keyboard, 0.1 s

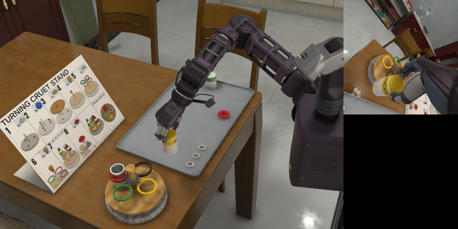R -88 901 971, -20 96 19, -67 0 -74, 39, tips 12 12 104, 20 64 106, 5 63 106, -8 35 47, -18 35 43. Base. Camera 1901, -6 65 76, 100 9 0

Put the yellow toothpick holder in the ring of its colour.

> a13 r1 s19 q2 x15
